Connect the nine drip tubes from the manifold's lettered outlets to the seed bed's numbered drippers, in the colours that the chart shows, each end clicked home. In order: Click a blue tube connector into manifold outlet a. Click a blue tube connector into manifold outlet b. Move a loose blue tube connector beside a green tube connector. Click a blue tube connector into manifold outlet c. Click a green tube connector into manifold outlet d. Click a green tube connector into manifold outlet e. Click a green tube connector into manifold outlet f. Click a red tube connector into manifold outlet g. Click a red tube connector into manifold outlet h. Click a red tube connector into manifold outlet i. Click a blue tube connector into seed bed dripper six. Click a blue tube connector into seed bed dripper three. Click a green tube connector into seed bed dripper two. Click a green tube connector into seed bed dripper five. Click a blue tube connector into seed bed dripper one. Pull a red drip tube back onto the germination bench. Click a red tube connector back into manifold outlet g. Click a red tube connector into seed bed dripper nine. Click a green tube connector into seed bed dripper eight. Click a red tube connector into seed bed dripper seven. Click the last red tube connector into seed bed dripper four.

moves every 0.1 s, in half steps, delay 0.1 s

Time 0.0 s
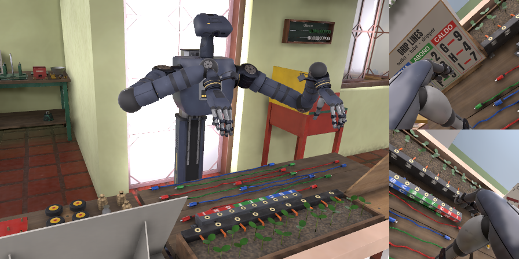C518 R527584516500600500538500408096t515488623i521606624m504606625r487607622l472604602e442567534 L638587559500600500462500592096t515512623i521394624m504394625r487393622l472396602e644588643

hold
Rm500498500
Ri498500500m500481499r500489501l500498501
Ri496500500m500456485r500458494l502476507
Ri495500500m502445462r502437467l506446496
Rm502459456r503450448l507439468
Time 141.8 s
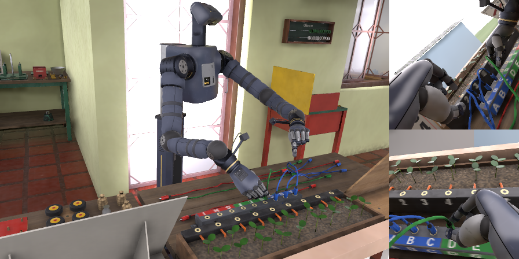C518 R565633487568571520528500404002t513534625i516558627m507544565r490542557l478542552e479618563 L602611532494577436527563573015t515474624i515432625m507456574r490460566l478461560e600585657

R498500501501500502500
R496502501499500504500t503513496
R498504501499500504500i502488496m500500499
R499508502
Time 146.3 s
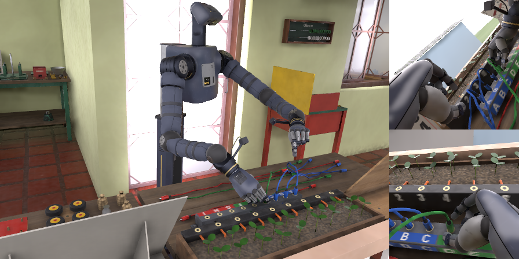C518 R565637487566573518529497404015t515526625i515569626m506543573r490540565l479539559e478618564 L602611532494577436527563573015t515474624i515432625m507456574r490460566l478461560e600585657

Rm500500501
R498494499
R493486498
R487478497494498508500
R483472498487494514500
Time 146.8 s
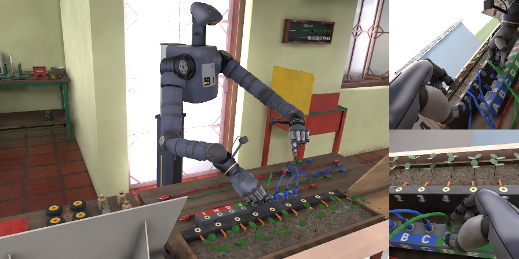C518 R564635486566573518529497404015t515526625i515568626m506543574r491540566l479539559e478618564 L602611532494577436527563573015t515474624i515432625m507456574r490460566l478461560e600585657

R481464497482490519500
R477462498481490524500
R474462496480488526500
R472466497478488527500t500504500i500495500
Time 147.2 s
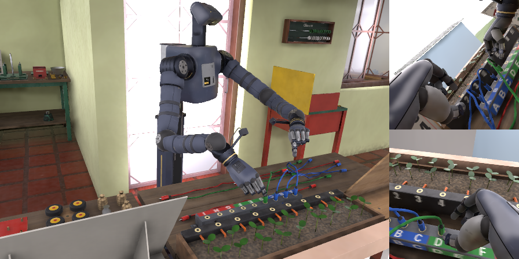C518 R559628485554583512535490407015t515526625i515568626m506543574r491540566l479539559e474616560 L602611532494577436527563573015t515474624i515432625m507456574r490460566l478461560e600585657

R470468498478488527500t500508498i501491498m500500499r500500499
R467472499478488527500t500503500i500496500m499500500r499500500
R464476497478488527500t500508498i501491498m500500499r500500499l500500499
R464480497479488524500t502517495i503483494m500500497r500500497l500500498
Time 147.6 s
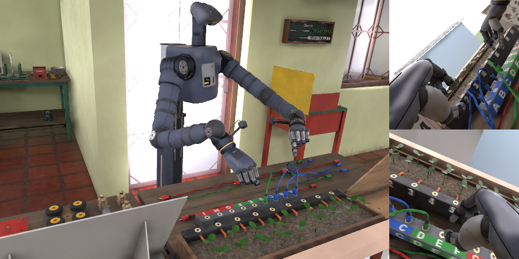C518 R552622484535594501546483413006t515531624i516562625m506543574r490540566l479539559e467611554 L602611532494577436527563573015t515474624i515432625m507456574r490460566l478461560e600585657

R462486498479490524500t500498500i500502500m500500501r500500501l500500501
R461492500478490527500t499493502i498509502r500500501l500500501
R459498501478488527500m500500502
R459504501478488527500i499504501
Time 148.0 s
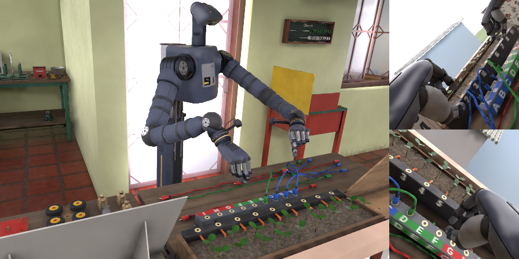C518 R543619483517598487557479420002t515534623i516559624m506543574r490540566l479539559e459607551 L602611532494577436527563573015t515474624i515432625m507456574r490460566l478461560e600585657

R461512500480488526500
R461518500480488526500
R463524501478488525500
R468528502478490525500
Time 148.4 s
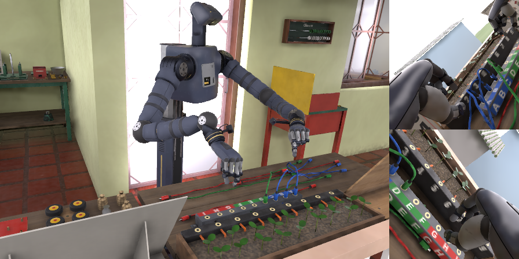C518 R533621483499596472568480429008t515531624i515563625m506544575r490540566l479539560e450604551 L602611532494577436527563573015t515474624i515432625m507456574r490460566l478461560e600585657

R472534503478490527500
R474536505478488527500
R478540504478488527500
R482542503478490527500
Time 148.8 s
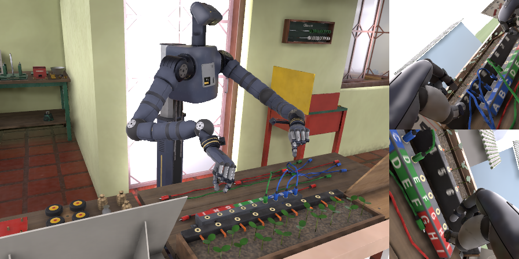C518 R526628482484588455577483439008t515530624i515563625m506544575r490540566l479539560e444603554 L602611532494577436527563573015t515474624i515432625m507456574r490460566l478461560e600585657

R488540503479490524500
R495534503479488524500
R499524502481490522500
R499518502486494516500
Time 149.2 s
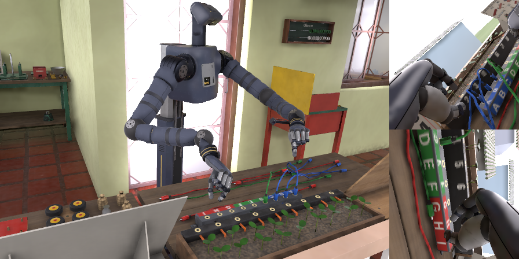C518 R523636482473575440585489448008t515530624i515563625m506544575r490540566l479539560e442603556 L602611532494577436527563573015t515474624i515432625m507456574r490460566l478461560e600585657

R501510502492496508500
hold
hold
R500512500
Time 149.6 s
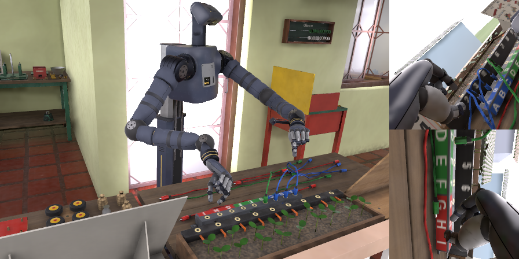C518 R522638482469568434587492452008t515530624i515563625m506544575r490540566l479539560e442604557 L602611532494577436527563573015t515474624i515432625m507456574r490460566l478461560e600585657

R501524498
R501530498
R501526498
R499520498
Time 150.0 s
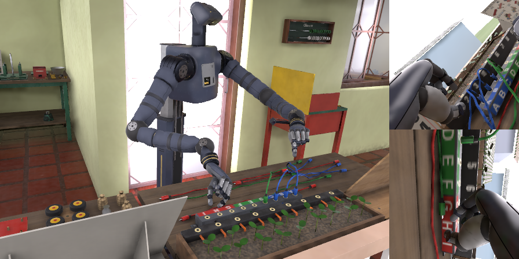C518 R523642482470569434587493452008t515530624i515563625m506544575r490540566l479539560e443606559 L602611532494577436527563573015t515474624i515432625m507456574r490460566l478461560e600585657

R500512500
R499506502
R499504504
R496504509
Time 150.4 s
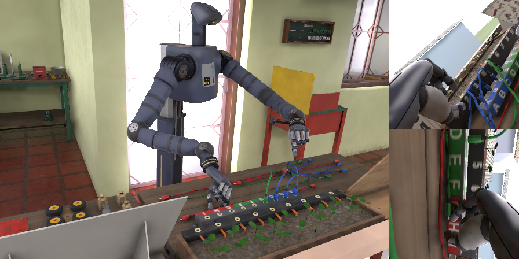C518 R522645482470568434587492452008t515530624i515563625m506544575r490540566l479539560e444607560 L602611532494577436527563573015t515474624i515432625m507456574r490460566l478461560e600585657

R495504514
R494502518
R494502518
R495500514
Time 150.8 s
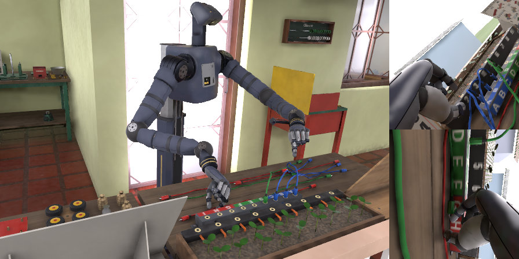C518 R522646485470569434587492452008t515530624i515563625m506544575r490540566l479539560e442607561 L602611532494577436527563573015t515474624i515432625m507456574r490460566l478461560e600585657

R496500509
hold
R501500502
hold
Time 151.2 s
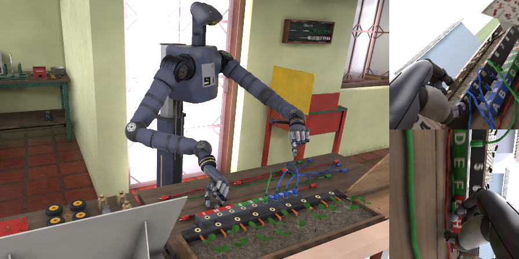C518 R521646487470569434587492452008t515530624i515563625m506544575r490540566l479539560e441608563 L602611532494577436527563573015t515474624i515432625m507456574r490460566l478461560e600585657

hold
R499502504500494500500
R494506510500488500500t501499500i500501500
R488506518500480500500
R484504525500472500500t500497500i499503500
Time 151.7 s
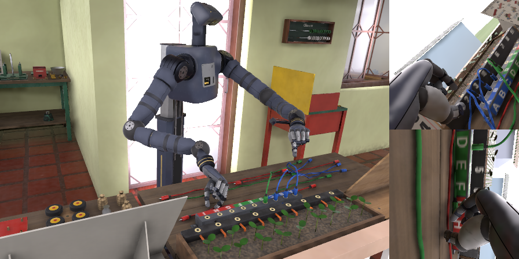C518 R520647488474569432590492458008t515530624i515563625m506544575r490540566l479539560e439606563 L602611532494577436527563573015t515474624i515432625m507456574r490460566l478461560e600585657

R482502532500468500500t500496500
R480502532500468500500t501494500i500504500
R482502527500468500500t501494500
R487498520502468499500t502493500i500504500
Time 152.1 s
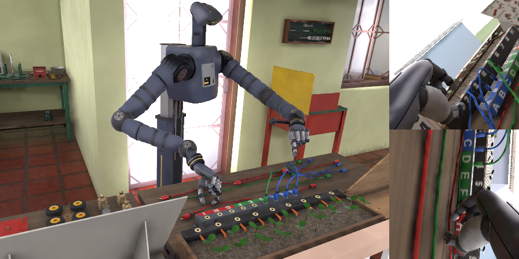C518 R517647495491568427598492480013t514527624i515567625m506544575r490540566l479539560e427597562 L602611532494577436527563573015t515474624i515432625m507456574r490460566l478461560e600585657

R495482503503474497500t503488500i500509500
R505466488504476493500t502489500
R515462477506474490500t500496500
R519468470507470488500t499501500
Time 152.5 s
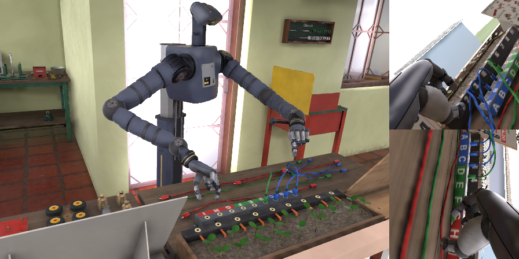C518 R518642495509570429599489501030t516515624i515575625m506543575r490540566l479539560e421583557 L602611532494577436527563573015t515474624i515432625m507456574r490460566l478461560e600585657

R522476465507466488500t499503500
R523482463507466488500
R525488460507466486500
R525492460507466486500
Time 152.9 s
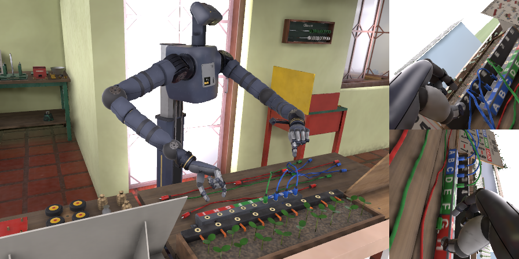C518 R523638487532571438595479525027t515517624i515576625m506543574r490540566l479539560e424568545 L602611532494577436527563573015t515474624i515432625m507456574r490460566l478461560e600585657

R517498469505472488500e538500471
R509504479504478493500e526516487
R502508493503488497500e515514494
R499502498501496498500
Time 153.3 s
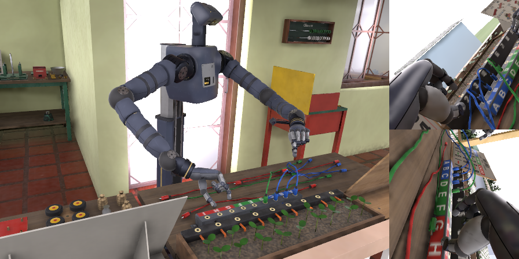C518 R527638481549570448586471542027t515517624i515576625m506543574r490540566l479539560e432567538 L602612532494577436527563573015t515474624i515432625m507456574r490460566l478461560e600585657

R501500502
hold
R502502501
R504512499498500507500
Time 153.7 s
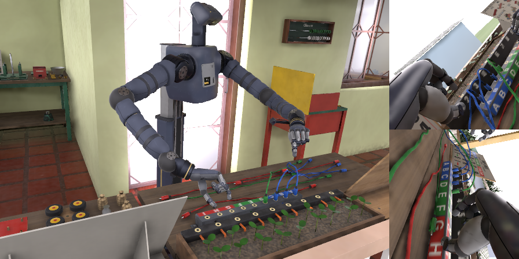C518 R527638482550570449586470542027t515517624i515576625m506543574r490540566l479539560e433568538 L602611532494577436527563573015t515474624i515432625m507456574r490460566l478461560e600585657

R506522498495500512500
R506526498494500510500
R504528501
R502522501
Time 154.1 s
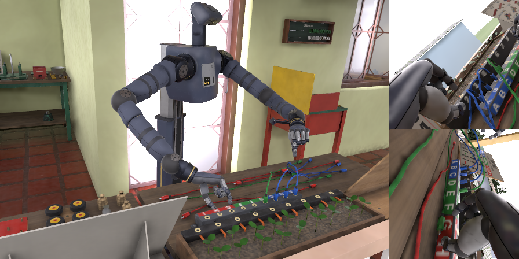C518 R528643481545572447587477543027t515517624i515576625m506543574r490540566l479539560e435569537 L602612532494577436527563573015t515474624i515432625m507456574r490460566l478461560e600585657

R500516500
R500508500
Rt500500501
hold
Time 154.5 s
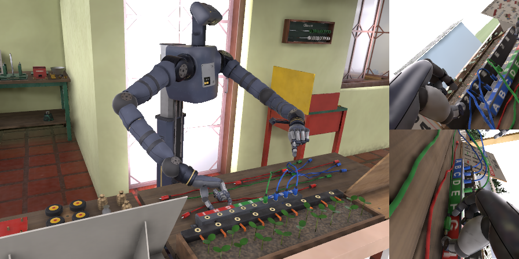C518 R528645481545572447587477543027t514518624i515576625m506543574r490540566l479539560e436573537 L602611532494577436527563573015t515474624i515432625m507456574r490460566l478461560e600585657

Rt501503500i500496500
Rt501505500
Ri500496500
Rt501505500i500496500
Rt501505500i500496500
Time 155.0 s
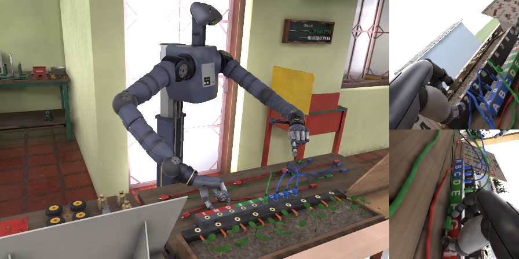C518 R528646481545572447588477543023t514520624i515572625m506543574r490540566l479539560e436572537 L602611532494577436527563573015t515474624i515432625m507456574r490460566l478461560e600585657

R502502499t501501500i499500500
Rt501506499i500496499m500500499r500500499l500500499
Rt501508499i500493499m500500497r500500497l501500497
Ri501493499
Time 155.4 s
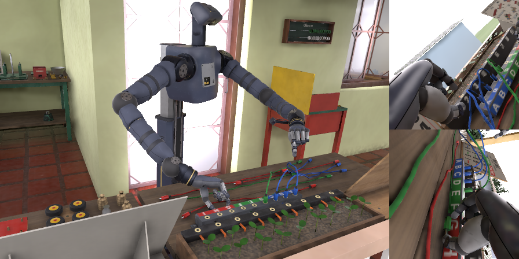C518 R528646481545572447587477543018t514523624i515569625m506543574r490540565l478539559e436572537 L602611532494577436527563573015t515474624i515432625m507456574r490460566l478461560e600585657

Rt501506499m500500497r500500497l501501497
Rt501507499i501495499m500500497r500500497l501500497
R499502504m500500497l500500498
R498502507i500496499m500500497r500500497l500500498
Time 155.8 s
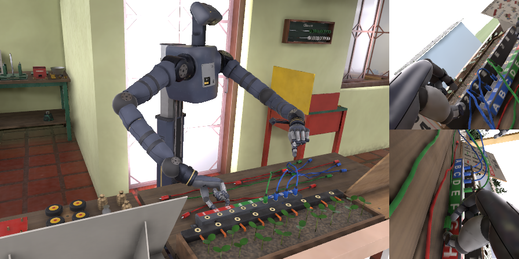C518 R528645481545572447587477543013t515527624i516565625m506543570r491540561l479539555e436573537 L602611532494577436527563573015t515474624i515432625m507456574r490460566l478461560e600585657

R495500512500496500500m500500497
R492500517500492500500t500501500i500498500m500501498r499501499l500501499
R491500521500488500500t500499500r499502500l500501500
R491498521500488500500t499494501i499506501m500500507r500500506l500499506
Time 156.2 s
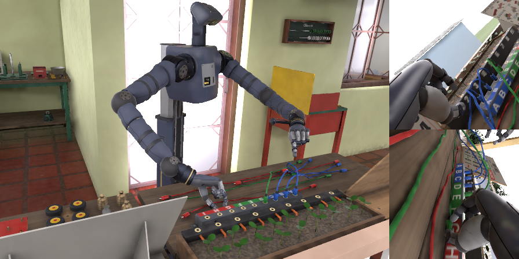C518 R527646484547572449585477547007t515531623i516562624m506544566r490540559l479540553e435572538 L602612532494577436527563573015t515474624i515432625m507456574r490460566l478461560e600585657

R491498521500486500500
R491500519500486500500t500496501
R493502512500490500500r500500502
R495500505m500500501
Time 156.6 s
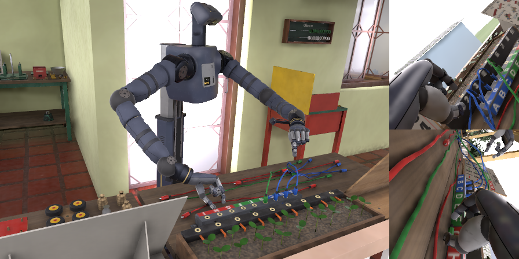C518 R525646489552572454580477555016t515525624i515568625m507543573r490540565l479539559e434570538 L602611532494577436527563573015t515474624i515432625m507456574r490460566l478461560e600585657

R499500502500498500500
hold
hold
R507486504501502502500t500505500i500497501
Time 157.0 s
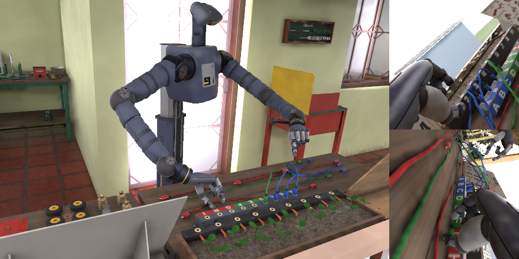C518 R525646489553572454580477556016t515525625i515569625m507543574r490540566l479539559e433569538 L602611532494577436527563573015t515474624i515432625m507456574r490460566l478461560e600585657

R518474506499504504500t500506500
R540468512497506505500i500495500
R561468521495508505500i500495500
R575476524496508507500t501504499i501493499
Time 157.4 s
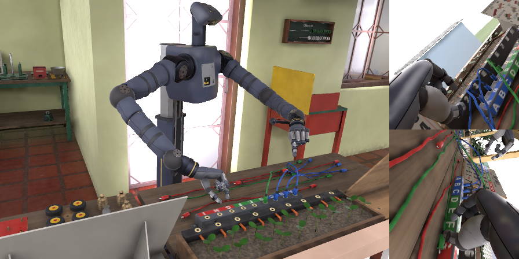C518 R531640491549573451582480553008t515531625i515565626m507543574r490540566l479539559e434565536 L602611532494577436527563573015t515474624i515432625m507456574r490460566l478461560e600585657

R576484521496508507500t500503500i500496500
R562492517497508505500t501504499i501495499
R549496514499506502500t500500501i500501500
R543500513499504502500i500501500
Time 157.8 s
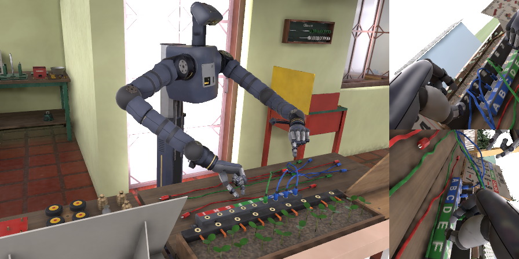C518 R546638495542573447586486548002t516534624i516559625m507543574r490540566l479539559e441565532 L602612532494577436527563573015t515474624i515432625m507456574r490460566l478461560e600585657

R540502512497504503500t500499500
R542504512497504505500
R542508512499504504500
R542510510499504502500
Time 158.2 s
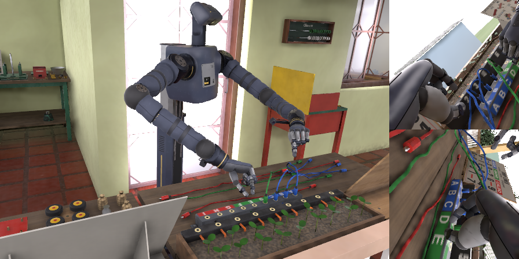C518 R555638497539573444588489546003t515533624i516560625m507543574r490540566l479539559e449562528 L602611532494577436527563573015t515474624i515432625m507456574r490460566l478461560e600585657

R535516507497504505500
R526522505497506505500
R519524503497504503500
R509526502499502502500
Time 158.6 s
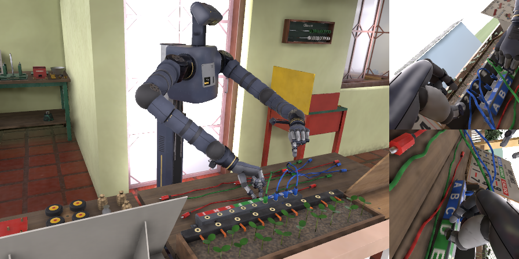C518 R562643499534573442590492543003t515533624i516560625m507543574r490540566l479539559e460560524 L602611532494577436527563573015t515474624i515432625m507456574r490460566l478461560e600585657

R500522500
R498516499
R498510499
hold
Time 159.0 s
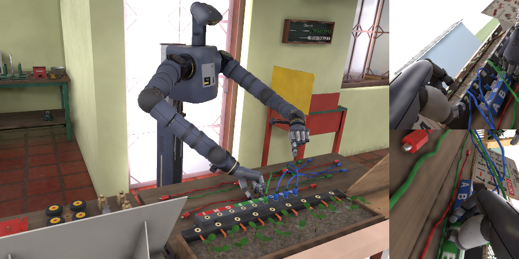C518 R562647498534573441590493542003t515534624i516560625m507543574r490540566l479539559e462564525 L602611532494577436527563573015t515474624i515432625m507456574r490460566l478461560e600585657

hold
R491502498500504500500
R480502495500508500500t501500501
R471502491500516500500t501499501
